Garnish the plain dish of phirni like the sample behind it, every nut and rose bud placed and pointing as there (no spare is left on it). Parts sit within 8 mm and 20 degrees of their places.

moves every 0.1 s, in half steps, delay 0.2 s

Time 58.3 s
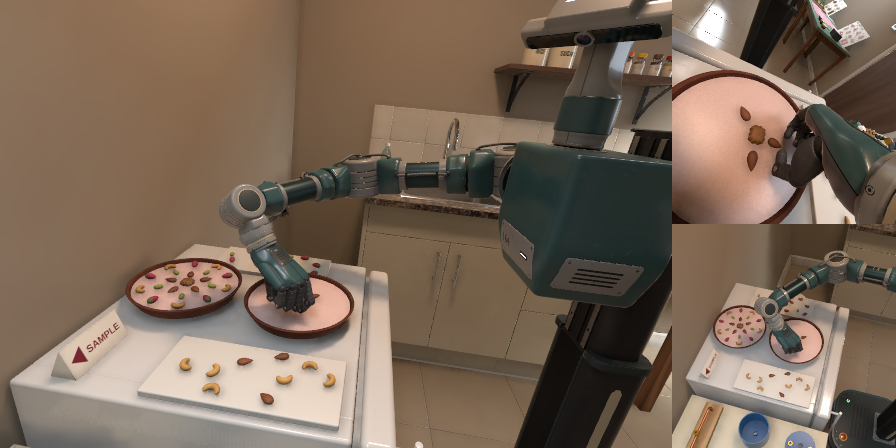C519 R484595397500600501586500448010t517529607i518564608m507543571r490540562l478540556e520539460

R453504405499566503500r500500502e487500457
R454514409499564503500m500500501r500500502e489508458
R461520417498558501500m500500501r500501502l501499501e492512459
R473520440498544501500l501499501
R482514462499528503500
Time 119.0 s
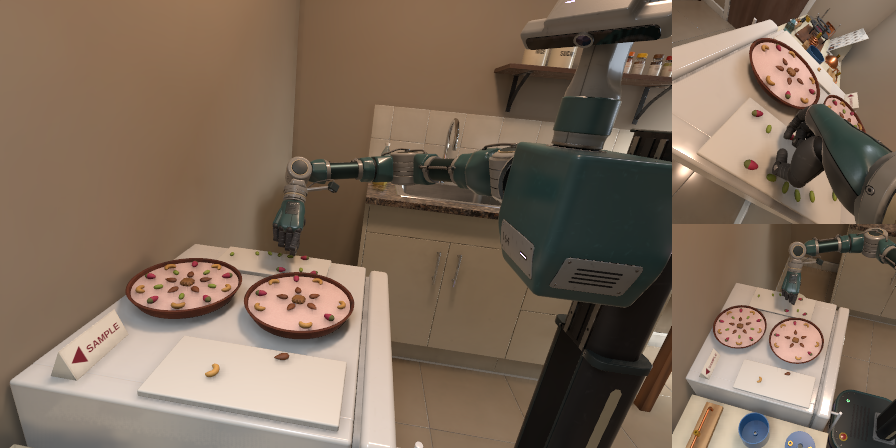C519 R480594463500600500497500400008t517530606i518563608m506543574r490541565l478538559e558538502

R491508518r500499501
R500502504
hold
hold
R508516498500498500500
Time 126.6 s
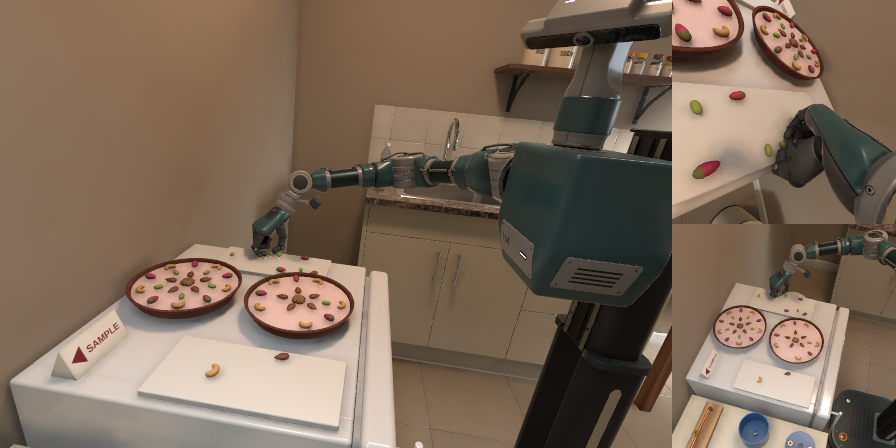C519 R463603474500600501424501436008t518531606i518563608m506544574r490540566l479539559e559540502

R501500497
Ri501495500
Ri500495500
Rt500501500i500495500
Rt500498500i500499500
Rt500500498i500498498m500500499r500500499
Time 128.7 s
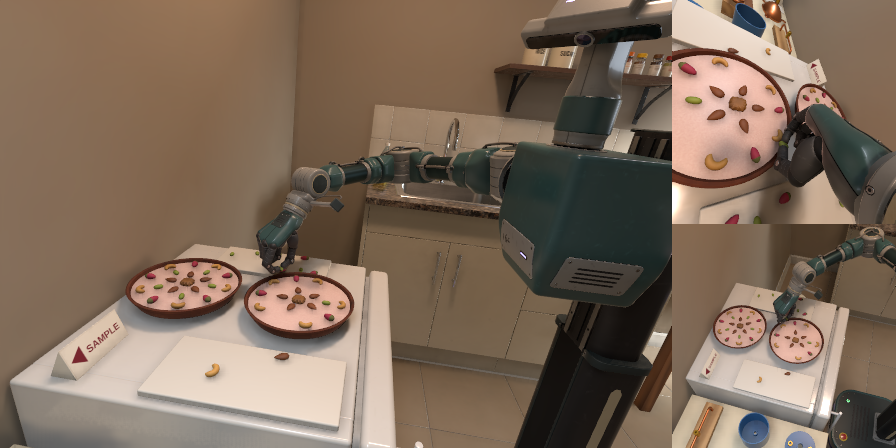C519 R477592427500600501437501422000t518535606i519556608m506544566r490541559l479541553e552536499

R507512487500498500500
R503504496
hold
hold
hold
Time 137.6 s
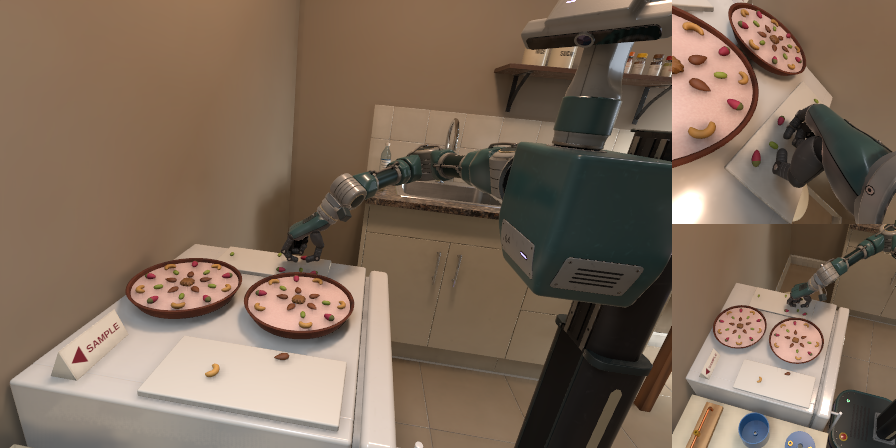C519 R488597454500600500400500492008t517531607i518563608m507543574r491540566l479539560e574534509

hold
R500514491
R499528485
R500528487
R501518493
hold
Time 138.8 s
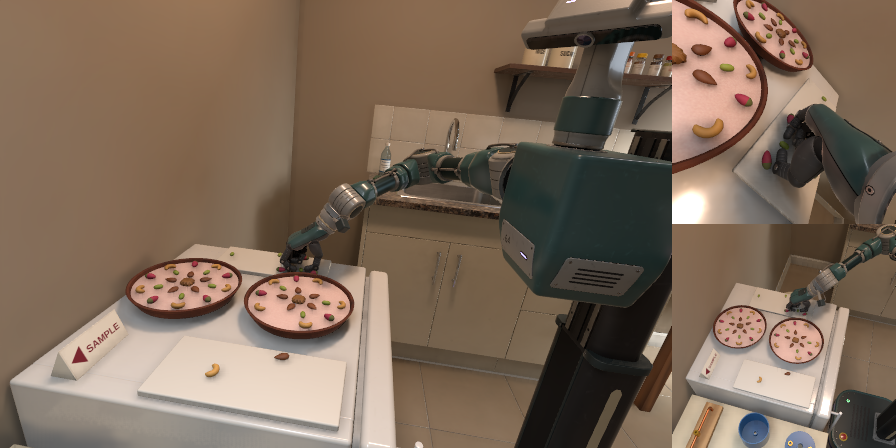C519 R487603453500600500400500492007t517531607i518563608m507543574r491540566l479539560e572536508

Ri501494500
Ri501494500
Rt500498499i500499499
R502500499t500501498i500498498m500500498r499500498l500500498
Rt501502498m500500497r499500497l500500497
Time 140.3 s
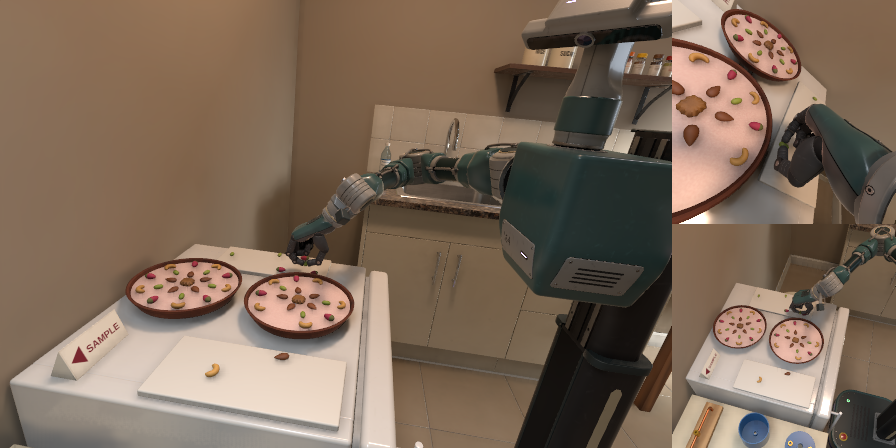C519 R491593440500600500401500517000t518535606i519555608m507544567r490541560l479540554e562537504

R520518447502528499500
R510518477501514497500
R504516491
hold
hold
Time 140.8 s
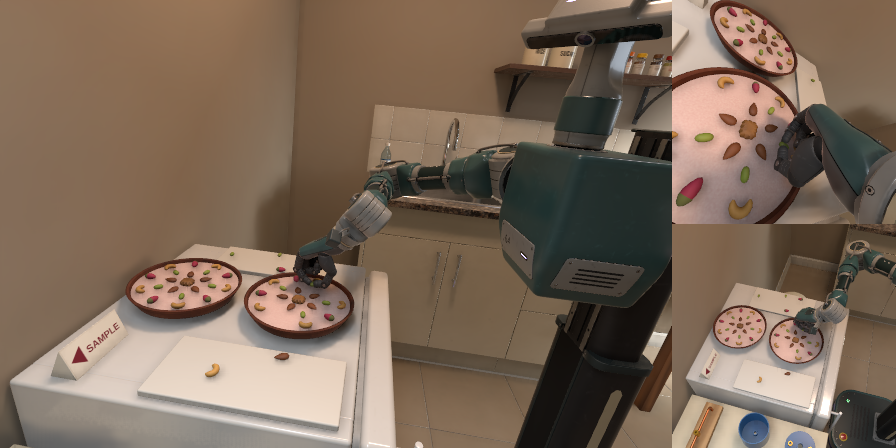C519 R496596423500600501413500550000t518535606i519555608m507544567r490541560l479540554e543546489

hold
R501500497t500501499i500498499
R502502499t499500500i500499500
Rt500499500i500501500
Rt500498500i500502500
Rt501497501i500503500
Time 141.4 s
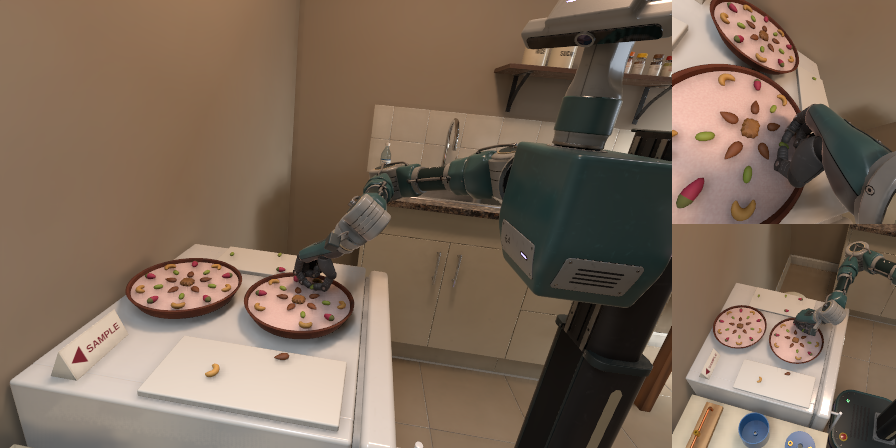C519 R496598423501600501413500550000t517534606i519555608m507544567r490541560l479540554e543547489

R501496497t500497500i499503500
R501488497t500497500i499507500m500500503r500500502l500500502
R502482499t500499499i499505499m500500505l500500503
R495478512501498502500m500500505
R485478528501494502500m499500504r500500502
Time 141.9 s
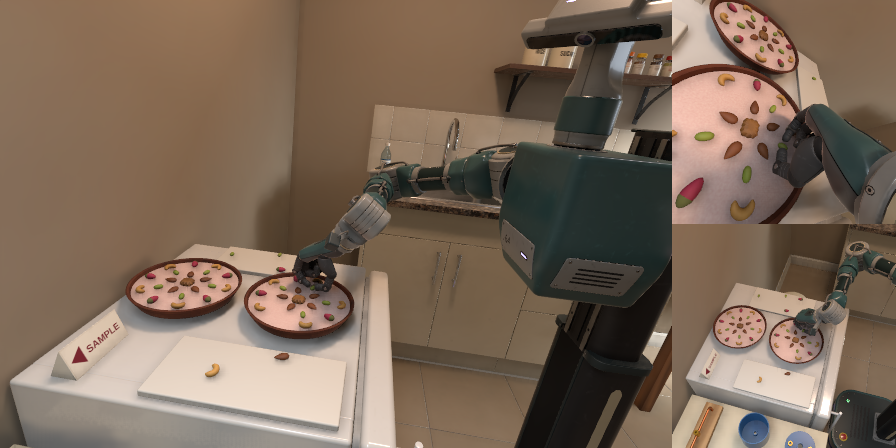C519 R496598423501600501413500550005t518531607i518558609m507544567r490541560l479540554e543547489

R473486557500490500500r500500502l500500502
R462494583500486500500r500500502
R452498602500482500500m500500501r500500502e573464557
R446498607500478500500r500500502
R445502610500478500500r500500502l501499501
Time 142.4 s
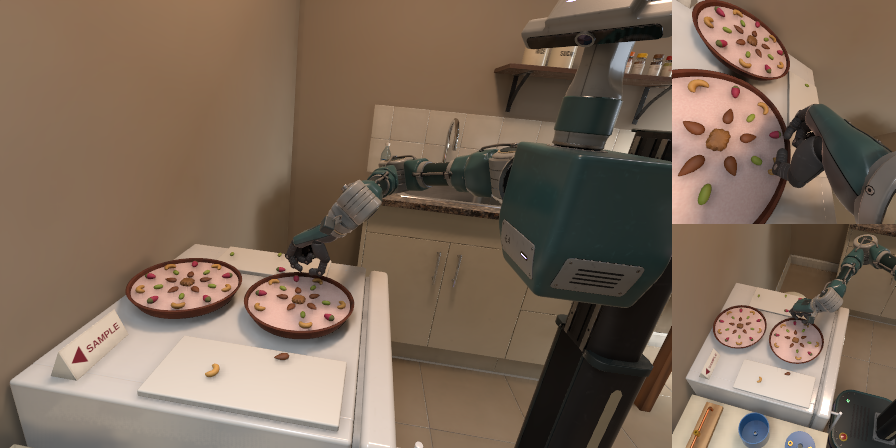C519 R492593432500600501411500545008t518531606i518563608m506543573r490541563l478540558e551542497

R448506611500480500500
R451512605500480500500
R456518593501482502500
R467518567501488502500
R481514542501492502500
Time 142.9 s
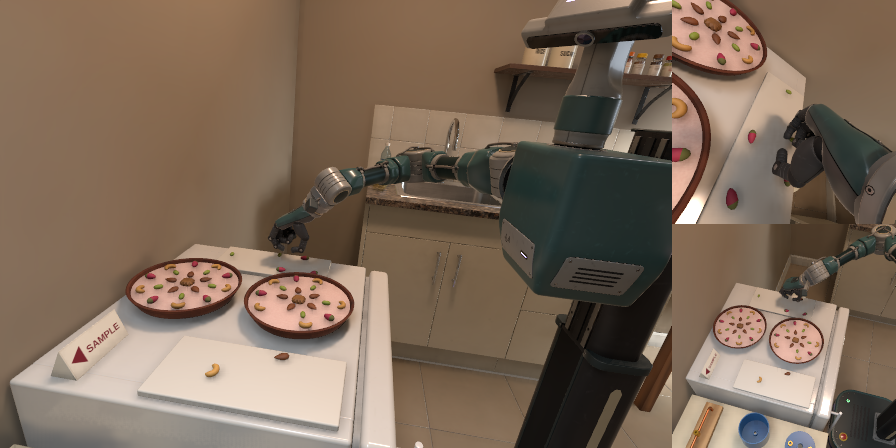C519 R476594464501600500403501525008t518531606i518563608m506543574r490541566l479539559e566536506

R492506515
R499500503
hold
hold
R500518491
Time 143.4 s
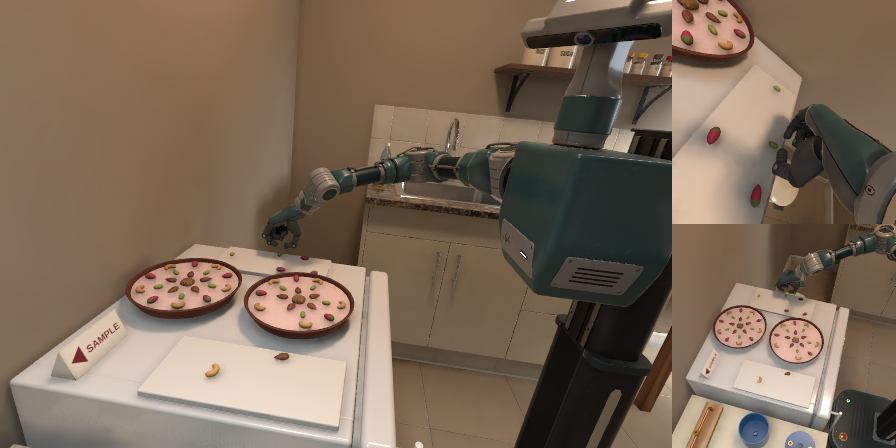C519 R471597475500600501402500519008t518531606i518563608m506543574r490541566l479539559e568536507

R497532486e485510492
R498530488e488506495
R499516494500500500500
hold
R502500499
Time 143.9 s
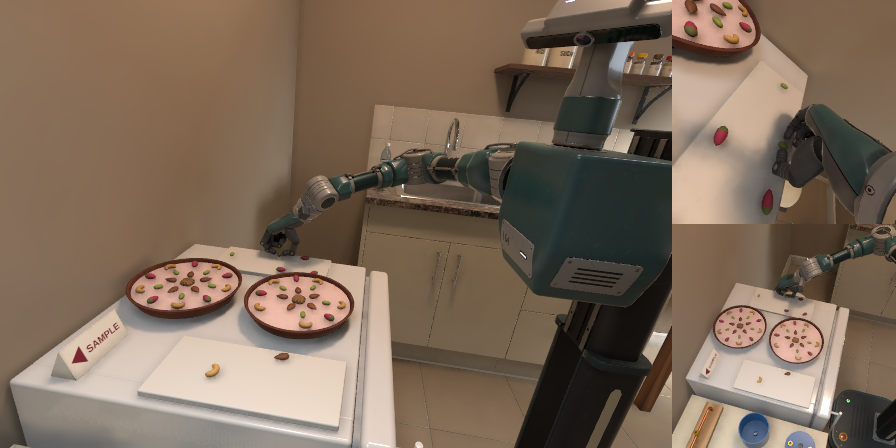C519 R470603473500600501402500519008t518531606i518563608m506543574r490541566l479539559e566537506

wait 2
Rt500503500i500497500
Rt500505500i501495500
hold
Ri501495500
Ri500495500
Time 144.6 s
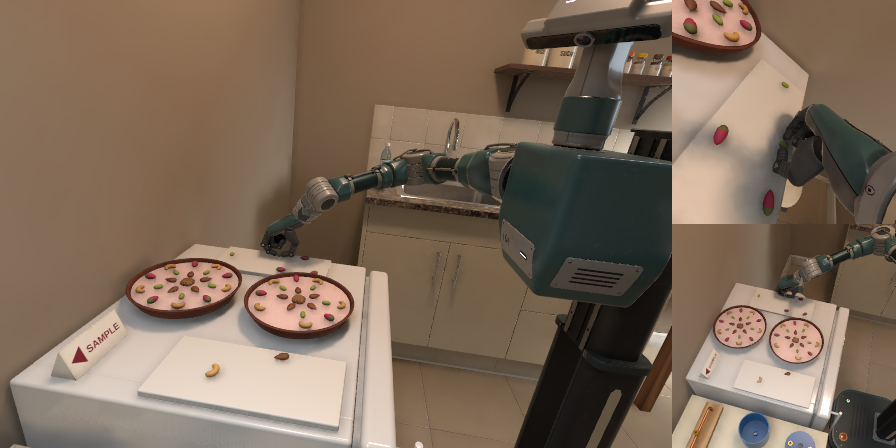C519 R470603473500600501402500519003t518534606i518560608m506543574r490541566l479539559e566537506

Rt500501500i500495500
Rt500498500i500499499
Rt500501499i500498498m500500499r500500499l500500499
R503498496m500500497r500500497l500500497
R503488494t500503498i500497499
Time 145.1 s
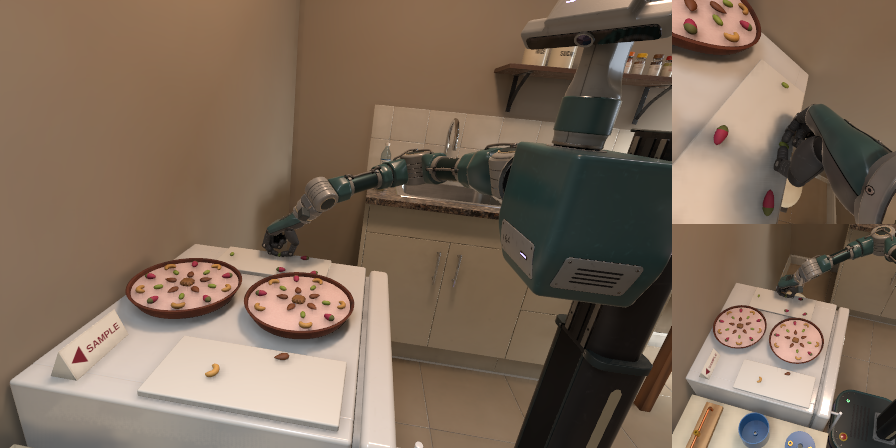C519 R470603473500600501402500519000t517534606i519556608m506543574r490541566l479539559e566537506

R503476485500504500500m500500497r500500497
R504464460500514500500m500500497r500500497l501501498
R508458428500526500500t501503499m500500497l501501498
R511460397501536502500m500500497r500501498l500501498
R515468373501544502500r500501498l500501498e415512450
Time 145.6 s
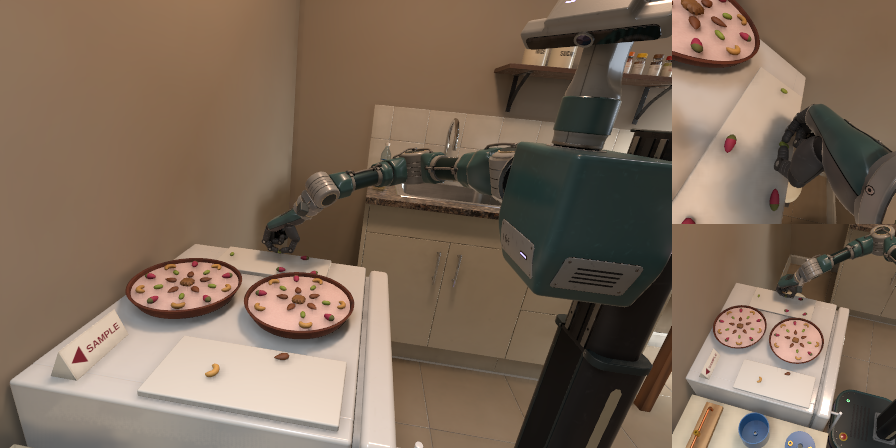C519 R471598467500600500403500526000t517535605i519556608m506543569r490540562l479540556e565537505

R518482362500548500500e398518430
R519494359500550500500e392526410
R519500359500550500500e392530389
R520500361500550500500e401530376
R521504367500546500500e413512372
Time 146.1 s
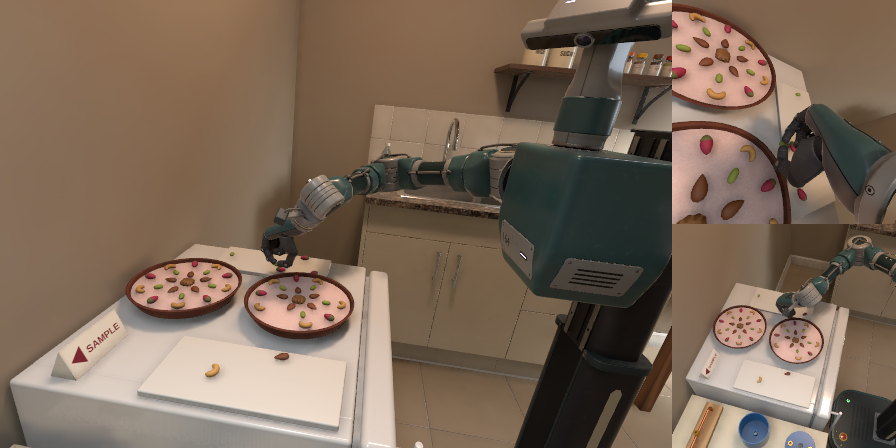C519 R474593437500600500419500559000t518535606i519556608m506543567r490541559l479541553e542541490

R516510381500542500500e426486381
R512514415502530499500e449476412
R509518448502518499500e472486442
R506518477500508500500e487490471
R503514492e494492489
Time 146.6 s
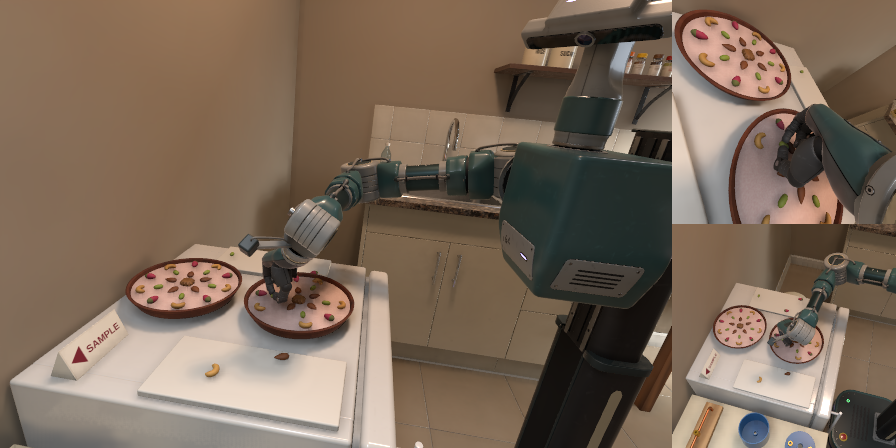C519 R478595405500600501449499586000t518535606i519556608m506543567r490541559l479541553e521542460

Re497490499
hold
hold
hold
Rt500503499i501496498m500501499
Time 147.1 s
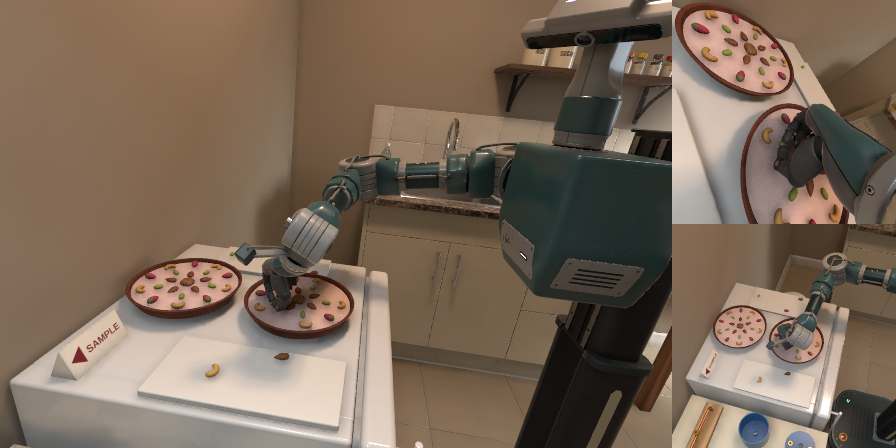C519 R478598404500600501451499587000t518535606i519556608m506543567r490541559l479541553e519539457

Rt500502500i501497499
R504502498t500501500i500499500m500500499
R504504498t500499500i500501500m500499501e498490501
Ri499502500
Rt500498500i499503500
R501498497t500497500i499503500
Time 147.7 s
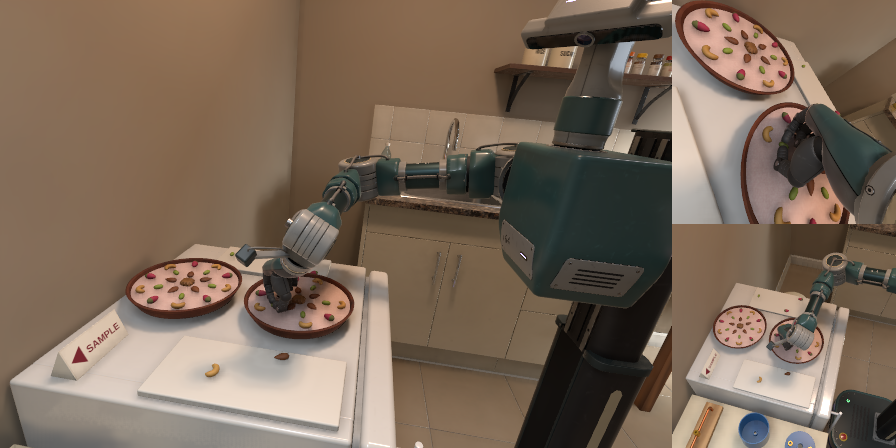C519 R479598403500600501451499587000t518535606i519555608m506544566r490541559l479541553e519539457

R502494499t500496500i499505499m500500501r500500501l500500501e497486499
R503488501t500498500m500500502r500499503e496472502
R506482508i500503500m500499503r500498503l500499502e499468512
R513478529m500500505r500498503e507458530
R525478557m500501505r500500502l500500502e516438552
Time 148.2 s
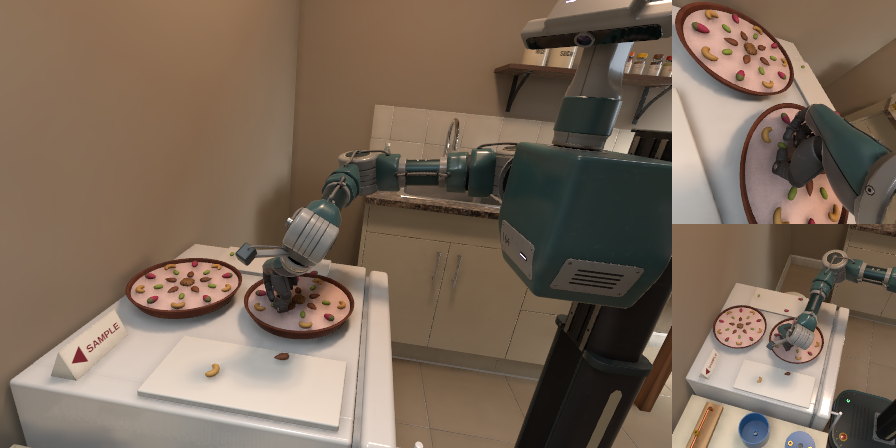C519 R479597404500600501451499587006t518531606i518561608m506543568r490541560l479541554e519535457

R536484585r500500502l500500502e531428572
R545492603r500500502e548450592
R549496610500498500500l500500502e564474600
R551502611r500500502e574492601
R547500606r499501501l501499502e581496593
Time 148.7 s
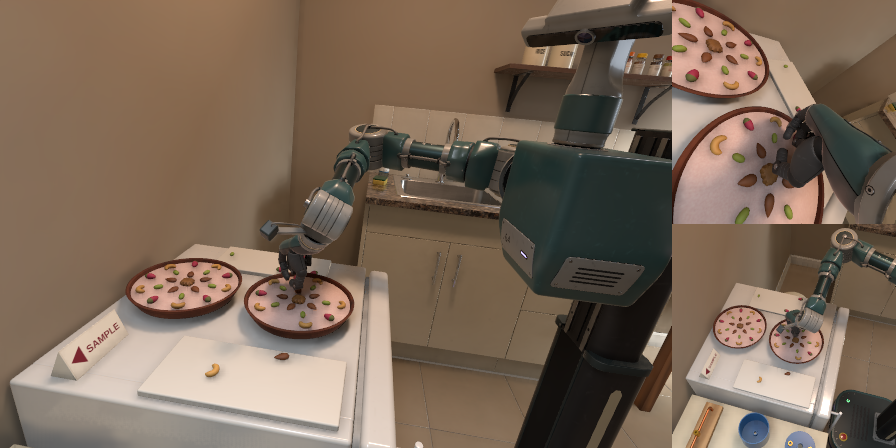C519 R486593421499600501451499587007t518531606i518562608m506544574r491539564l478540557e525521472

R542506593e578496579
R531516567l500499501e556502552
R519518540502500499500e535506529
R509520518
R503514505
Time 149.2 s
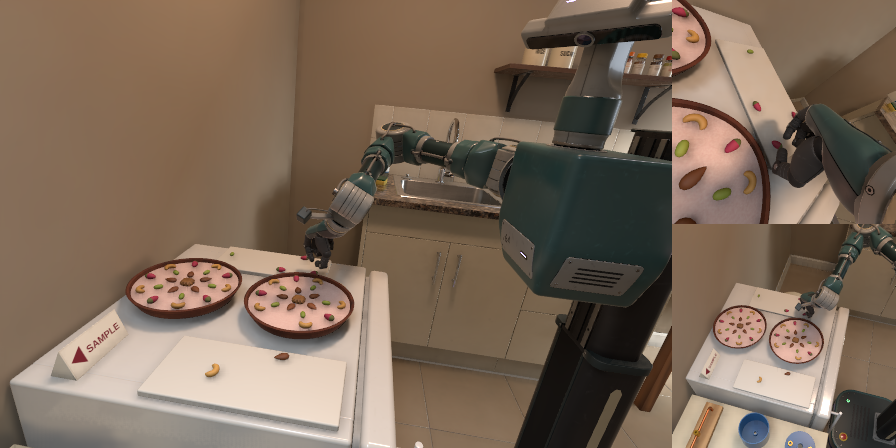C519 R498595447500600500451500587007t518531606i518562608m506544574r490540566l479539559e545519494

R501504497
R503502496
hold
hold
R496516497t500498501i500502500
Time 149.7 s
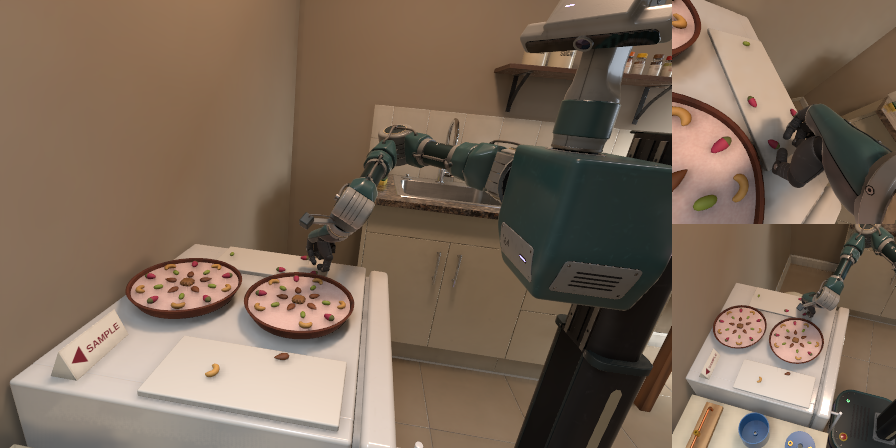C519 R499598450500600501450500587007t518531606i518562608m506544574r490540566l478539559e546521495

R491530496
R491528496t500498500
R498516496
hold
R504500498
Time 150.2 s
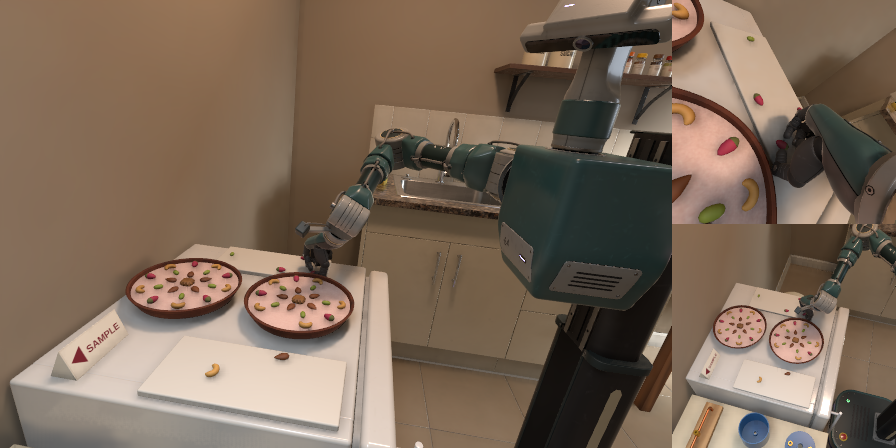C519 R497603449500600501451500587010t518529606i518564608m506544574r490540566l478539559e544524494

hold
R501500497500498500500
hold
hold
R502498499t500502501i500497500
Rt500505500i500495500
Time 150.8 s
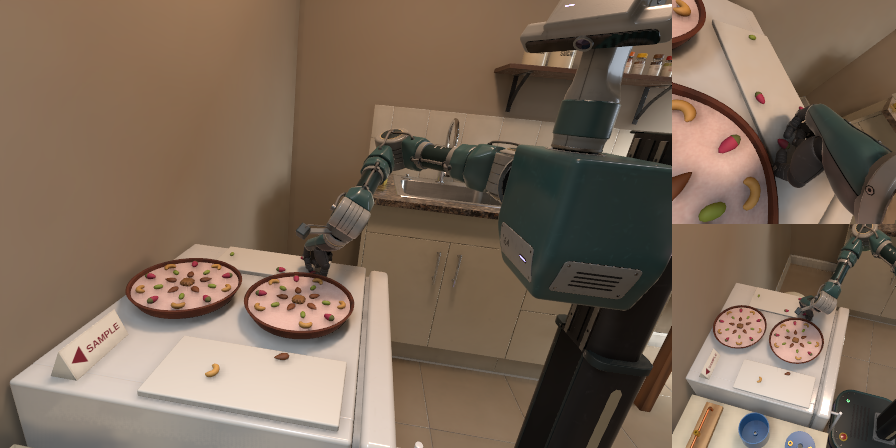C519 R497604449500600501450500586010t518529606i518564608m506544574r490540566l478539559e544524494

Ri500495500
Ri500495500
Rt500502500i501495500
Rt499497500i500499499
Rt500500499i501498498m500500499r500500499l501500499
Rt500501498i500498498m500500497r500500497l501500497
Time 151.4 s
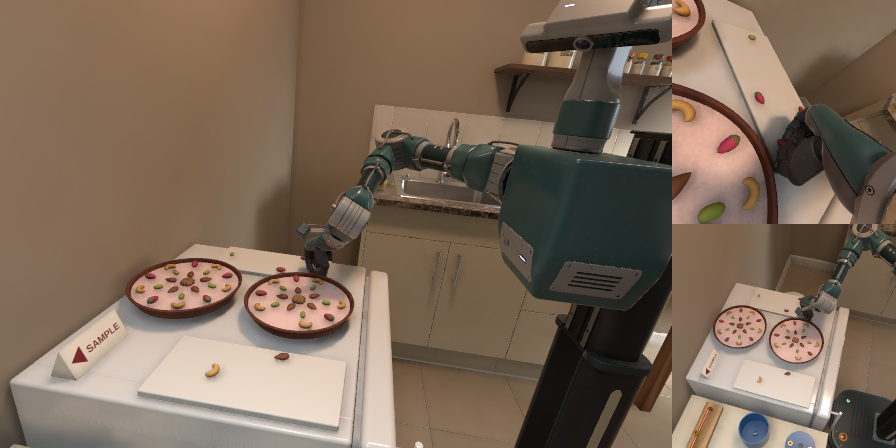C519 R497604449500600501450500586003t518533606i518559609m506544574r490540566l478539559e545524494

R501496497t500503499i500497499
R501488497i500497499m500500497r500500497
R503476496m500500497r500500497l500500498
R507464487t500502499i500496499m500500497l500501498
R513458473m500500497r500501498e491476491
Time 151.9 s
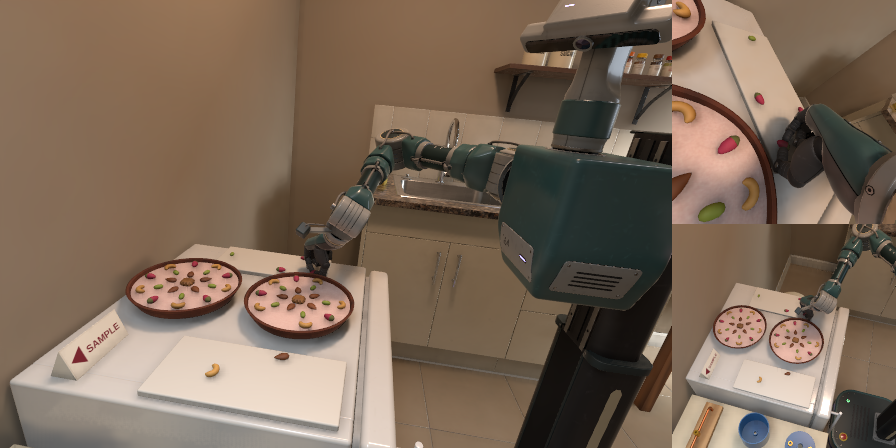C519 R497603449500600501450500586002t517533606i518557608m506544571r490540563l479539557e545524494

R524462447t500502499m500500497r500501498l500501498
R534474423500498500500
R541492411500496500500
R542502408500496500500e443512439
R539512419e448516439
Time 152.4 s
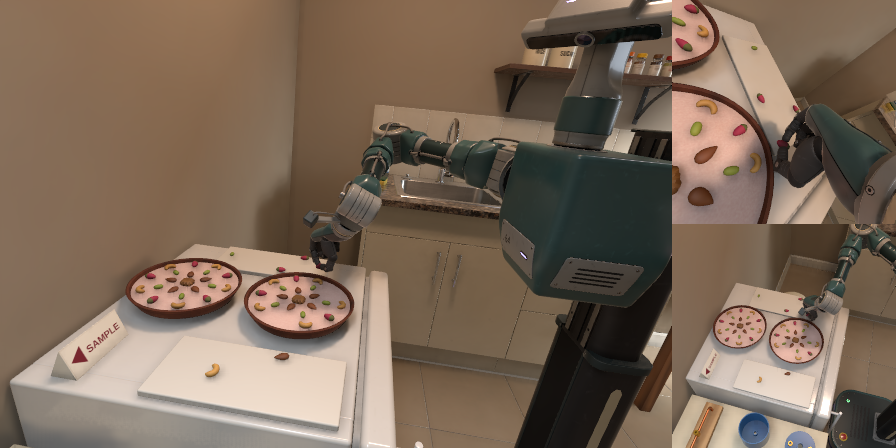C519 R502594439500600501449499586002t517534606i518557608m507544566r490541560l478541554e540520490

R530518437500498500500e461520451
R519518463
R510514484
R504508495
hold
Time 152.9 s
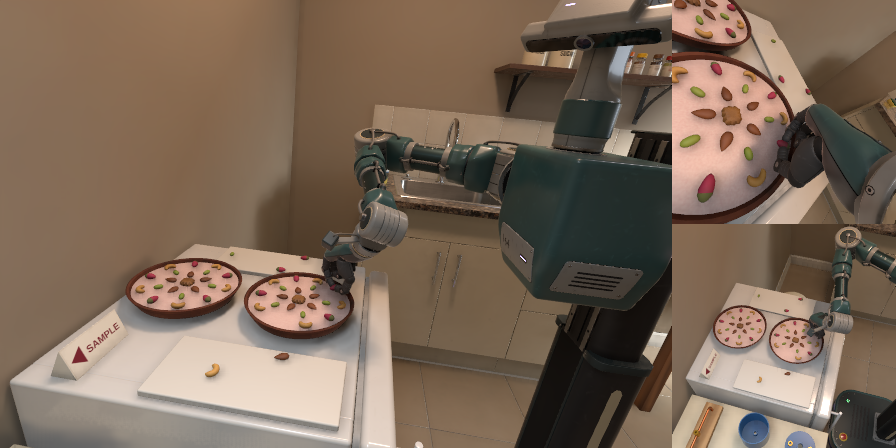C519 R510597421499600501447499585002t517534606i518557608m507544566r490541559l478541553e528525476

hold
hold
R501500497t500501500i500498499
R501502497t499500500i500499500
Rt500499500i500501500
Rt500498500i500502500
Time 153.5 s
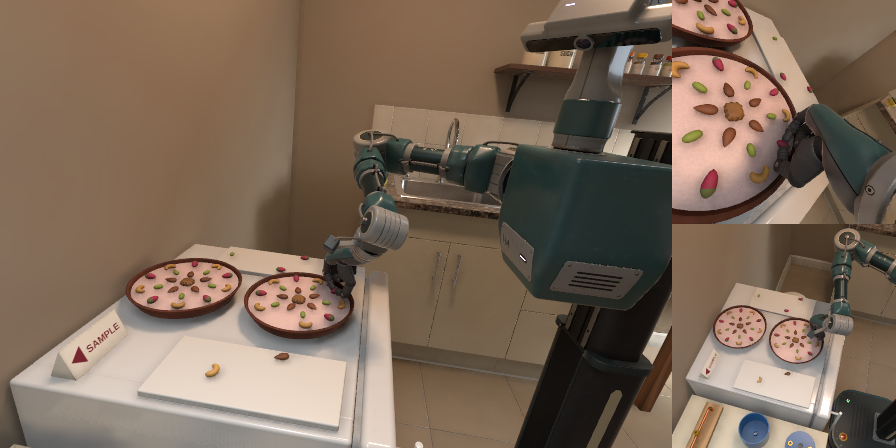C519 R510598421500600501447499585002t517534607i518557608m507544566r490541559l478541553e527526475

R502498499t501497500i500503500
R502496499t500497500i499503500
R502488499t500496500i499506499m500500503r500500502l500500502
R499482498t500499500m500500505r500499503l500499504
R490478507500504500500m500500506r500498503
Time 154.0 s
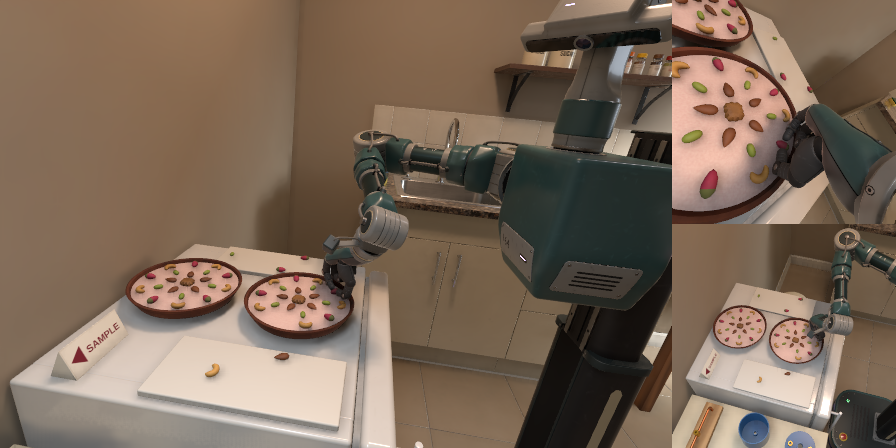C519 R510598421500600501447499585007t518530607i518561609m507544566r490541559l478541553e527526476

R476478519500510500500i500501500m500500505r500499503l501499504e509466509
R453486540500522500500e514458518
R431494559500532500500m500500502r500500502e517476520
R416498573500538500500r500500502e517492520
R411500580500542500500r500501501l500500501e514500518
